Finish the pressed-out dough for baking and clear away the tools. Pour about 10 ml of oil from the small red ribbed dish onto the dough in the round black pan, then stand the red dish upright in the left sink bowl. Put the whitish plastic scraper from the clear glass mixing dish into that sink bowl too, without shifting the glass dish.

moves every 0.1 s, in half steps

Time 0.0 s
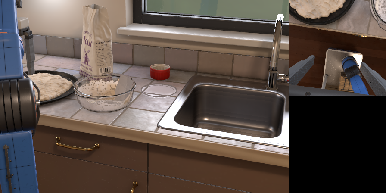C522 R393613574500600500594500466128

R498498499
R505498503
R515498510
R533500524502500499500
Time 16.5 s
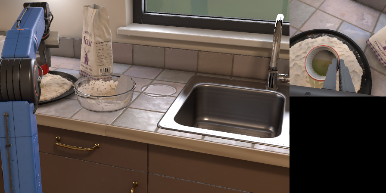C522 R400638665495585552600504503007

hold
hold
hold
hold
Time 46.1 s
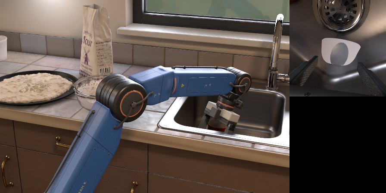C522 R557697590463591479551500414109

R499434502501500496500
R499414502506500490500
R499400504510500483500
R497388505512500476500
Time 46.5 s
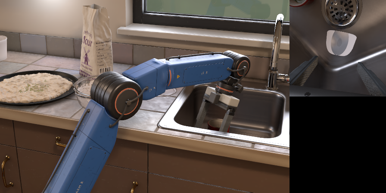C522 R557681591470594483551500414109

R495390503516500473500
R493390498517500471500
R487392491515500471500
R478394481514500476500
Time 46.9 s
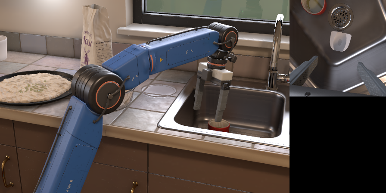C522 R556658591490599494551500414109

R471398468511500480500
R468406463509500485500
R469414467
R474428474
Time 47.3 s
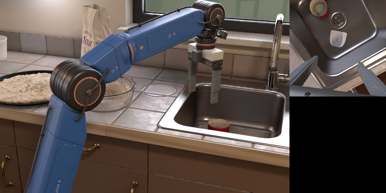C522 R550638584501600500551500414109

R486448485
R494470493
R498486499
R498494499
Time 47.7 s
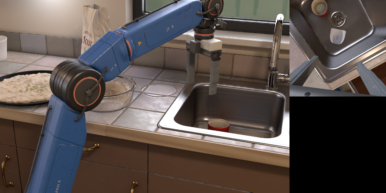C522 R548631582500600500551500414109

hold
hold
hold
hold
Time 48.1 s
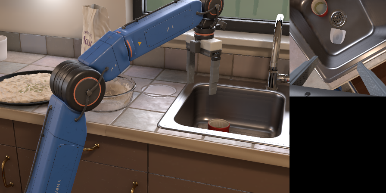C522 R548631582500600500551500414109

hold
hold
hold
hold
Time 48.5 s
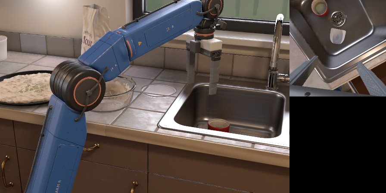C522 R548631582500600500551500414109

hold
hold
hold
hold
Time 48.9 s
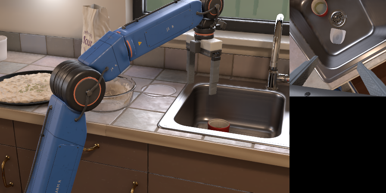C522 R548631582500600500551500414109

hold
hold
hold
hold
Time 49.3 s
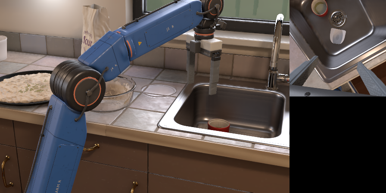C522 R548631582500600500551500414109

hold
hold
hold
hold
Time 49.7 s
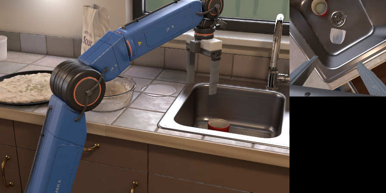C522 R548631582500600500551500414109

hold
hold
hold
hold
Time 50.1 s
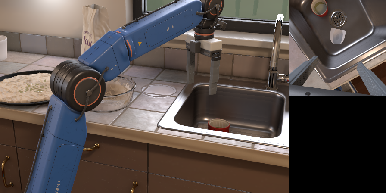C522 R548631582500600500551500414109

done
